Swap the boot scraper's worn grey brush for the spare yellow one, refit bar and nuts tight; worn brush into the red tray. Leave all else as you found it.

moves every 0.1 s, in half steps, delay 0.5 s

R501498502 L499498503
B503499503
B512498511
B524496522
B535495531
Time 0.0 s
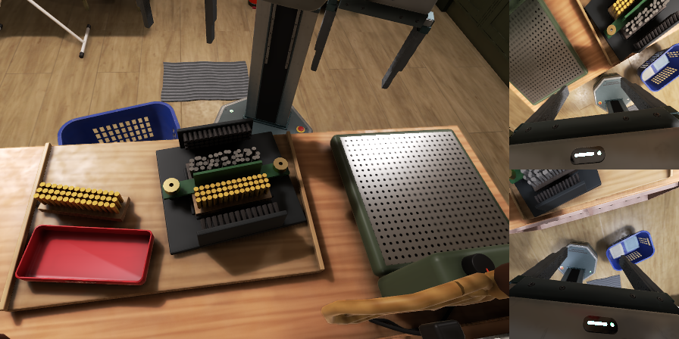C558 R468601397500600500403500525128e396546439 L555594365500600500403500525128e637539382

B543494537
L501502497 B546494540
B546493540
R502494511 B542494537
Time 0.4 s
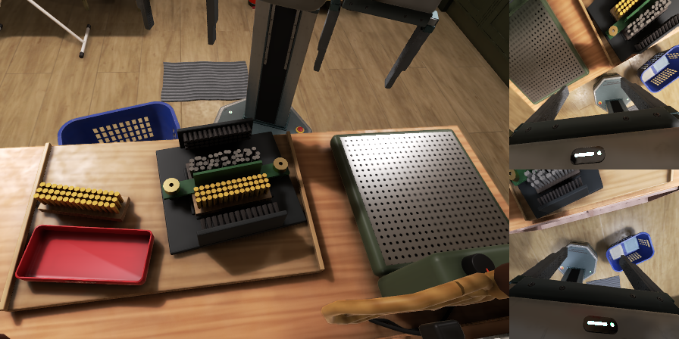C558 R470600391500600500402500522128e397546430 L557594362500600499402500522128e639539381

B534495532
B524497523
B513498513
hold
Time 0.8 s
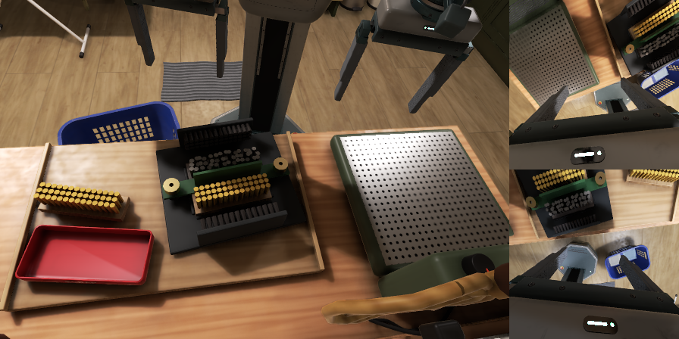C558 R477601363500600501401500510128e399546395 L567595345500600500400500510128e646540375

hold
hold
hold
hold
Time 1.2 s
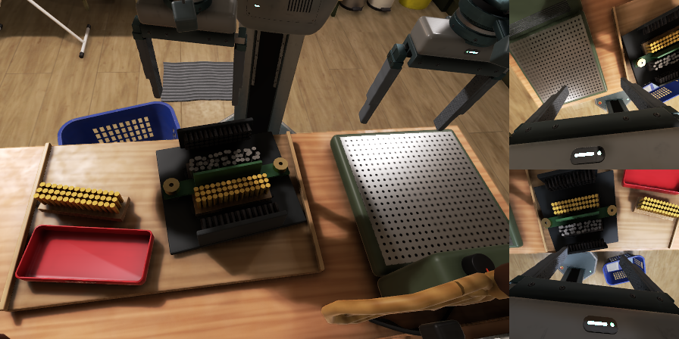C558 R483601348500600501400500503128e403546374 L575595337500600500400500503128e651539373

hold
hold
hold
R497500499500504500460 L490502504500504500460
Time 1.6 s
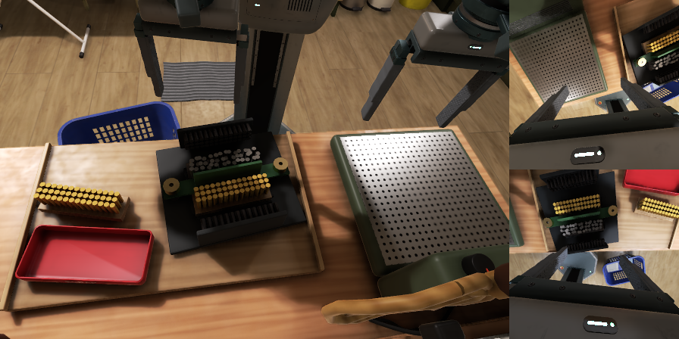C558 R483601350500600500400500503128e403546375 L574594338500600500400500503128e651539373

R495506489500510500460 L479508501500510500460
R489514476500522500460 L460518500500520500460
R485518465500530500460 L442524499500530500460
R479522456500538500472 L428530499500536500478
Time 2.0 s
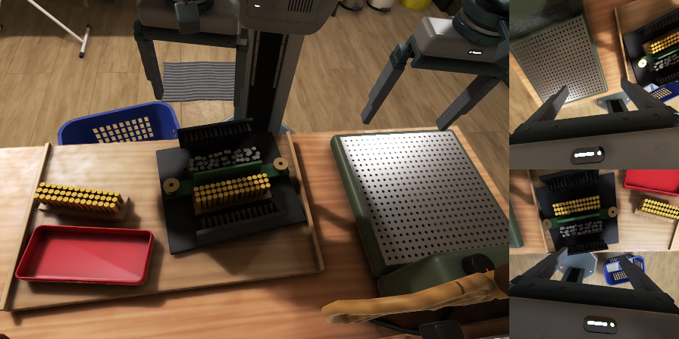C558 R483601349500600500400500503125e403546374 L574595337500600500400500503122e651539373

R477524453498542501500 L419534499500540500500
R479524452498542501500 L416536502498544501500
R479524452497542499500 L415536500498544501500e430516457
R482524452497542499500 L415536500498544501500
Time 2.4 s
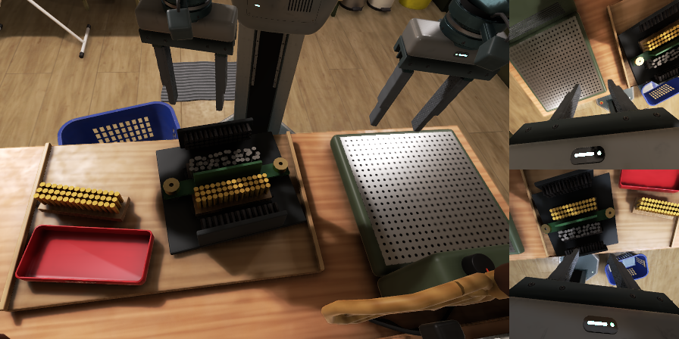C558 R482603345500600501401500514048e403548374 L569597337500600500401500513048e646541369

R480524451497544499500 L415536500500544500500
R480524451500544500500e506506494 L416536502500544500500
R479526452500542500500e506508494 L417536501498544501500
R480530454498540501500 L420540501498542501500
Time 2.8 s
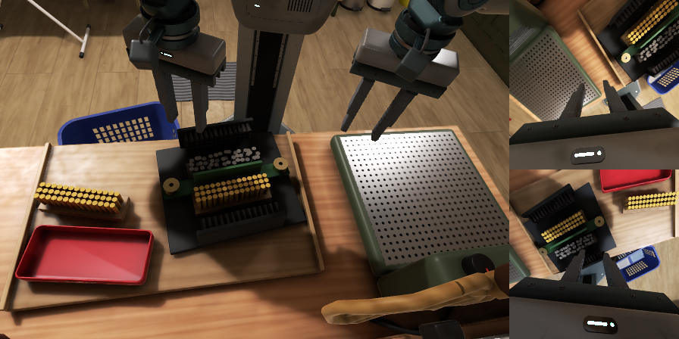C558 R478608336500600501408500539045e403551374 L554604337500600500408500539044e635544361

R483536459498540501500 L426544500498540501500
R488544467498534501500 L443550500499532503500
R493550478498526501500 L465556501499524503500
R499542491498516501500 L485548502500514500500
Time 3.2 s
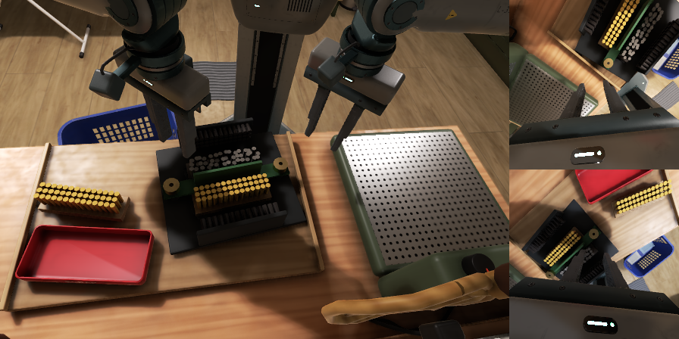C558 R474613326500600501424500565045e403552373 L537612336501600500424500565044e621547354

R502530499 L497534502500508500500
R501514502 L501518502
R501508502 L502508503498502501500e502504499
R501502502499500498500 Le500498500
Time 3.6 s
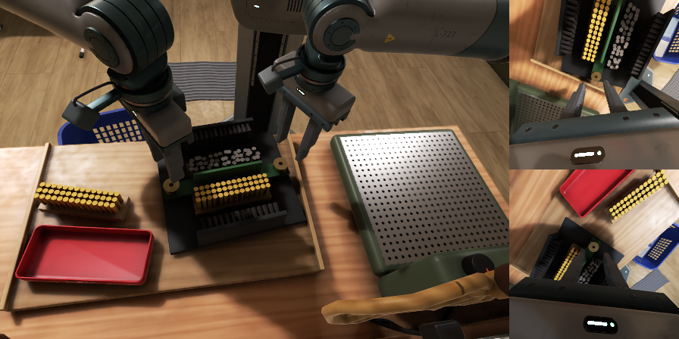C558 R471620320500600500437500578045e404556372 L527620336500600500437500577044e611553350

hold
hold
hold
hold
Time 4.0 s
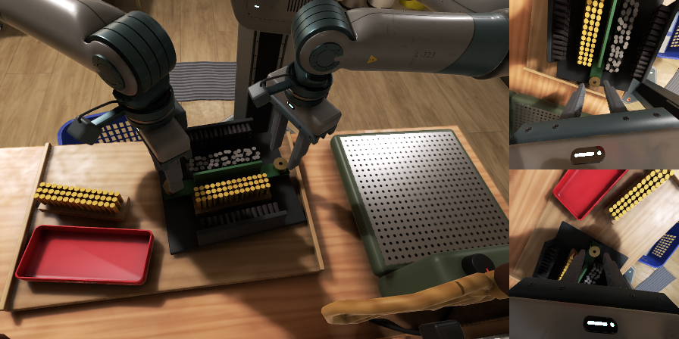C558 R471625320500600500440500580045e404558371 L526625336500600500440500580044e610556349

hold
R503496505 L504496502
hold
R505496504
L502498503
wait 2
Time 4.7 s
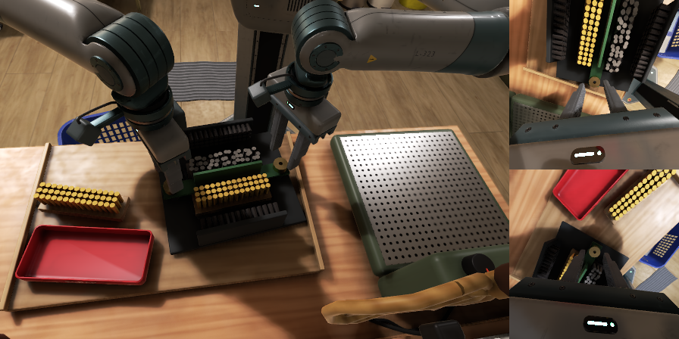C558 R471625320500600500440500580045e403558371 L526625336500600500440500580044e611556349

R501502502500506500496 L502502503500504500496
R499506503500512500500 L500506504500510500500
R499516503501522502500 L499516503500522500500
R499524503501530502500 L498526504500530500500
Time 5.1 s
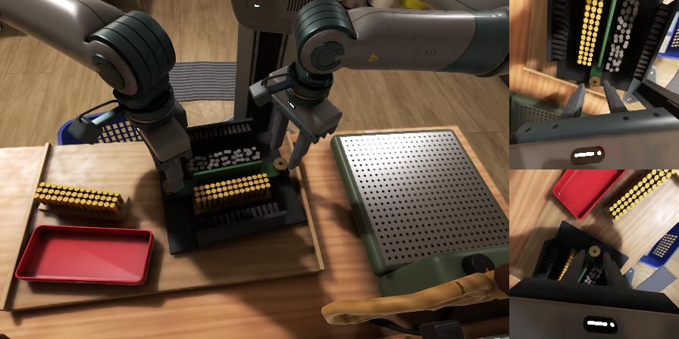C558 R472625320500600500440500580045e403558371 L527625336500600500440500580044e611555349

R499532503500536500500 L498534504500536500500
R499536503500538500500 L499536503500538500500
R499534503500536500500 L501534502500536500500
R501528502500530500500 L502528503500530500500
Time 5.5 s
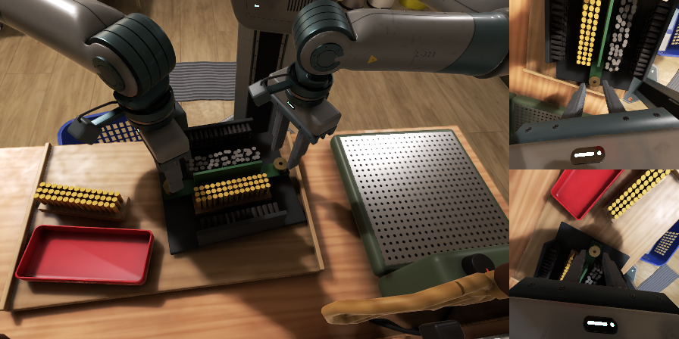C558 R471626320500600500445500584041e403559371 L527626336500600500445500583040e611557349

R501518502498520501500 L502520503500522500500
R501510502498512501500 L502512503500514500500
R502504503500508500500
R501502502500510500500 L501502502498508501500
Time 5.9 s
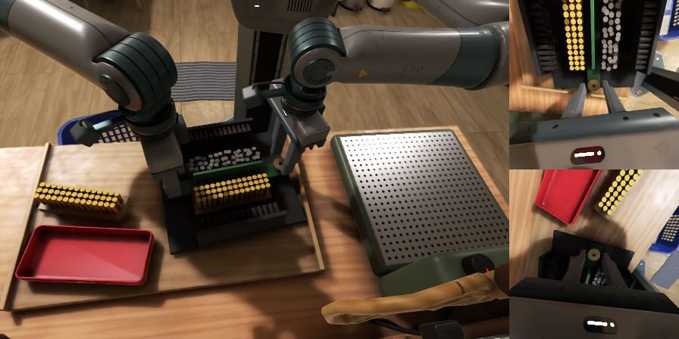C558 R471633320500600500468499595041e403562371 L526633336500600500467500594040e610561348

R501500502500530500500 L501500502498530501500
R503498501500558500500e505494497 L503498501500556500500e500502500
R504498502500588500500 L503498501500584500500
R502496503500606500500 L501498502500602500500
